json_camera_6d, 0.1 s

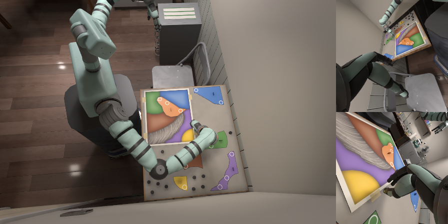R 155 95 1129, 6 28 96, -46 -84 28, 17, tips 13 25 104, 18 54 106, 3 54 105. L -85 -509 1113, -4 37 93, -57 -77 28, 81, tips 13 10 103, 18 -89 104, 3 -90 105. Base. Camera 1137, 4 -36 -93
{"right": {"position": [0.155, 0.095, 1.129], "rotation": [-0.886, 0.457, -0.079, -0.460, -0.843, 0.279], "gripper": 0.017, "thumb": [0.013, 0.025, 0.104], "index": [0.018, 0.054, 0.106], "middle": [0.003, 0.054, 0.105]}, "left": {"position": [-0.085, -0.509, 1.113], "rotation": [-0.822, 0.515, -0.242, -0.567, -0.775, 0.278], "gripper": 0.081, "thumb": [0.013, 0.010, 0.103], "index": [0.018, -0.089, 0.104], "middle": [0.003, -0.090, 0.105]}, "base": [0.000, 0.000, 0.000]}

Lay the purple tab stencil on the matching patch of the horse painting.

{"right": {"position": [0.188, 0.127, 1.118], "rotation": [-0.976, 0.212, 0.056, -0.182, -0.924, 0.336], "gripper": 0.017, "thumb": [0.013, 0.024, 0.104], "index": [0.018, 0.054, 0.106], "middle": [0.003, 0.054, 0.105]}, "left": {"position": [-0.085, -0.509, 1.113], "rotation": [-0.822, 0.515, -0.242, -0.567, -0.775, 0.278], "gripper": 0.081, "thumb": [0.013, 0.010, 0.103], "index": [0.018, -0.089, 0.104], "middle": [0.003, -0.090, 0.105]}, "base": [0.000, 0.000, 0.000]}
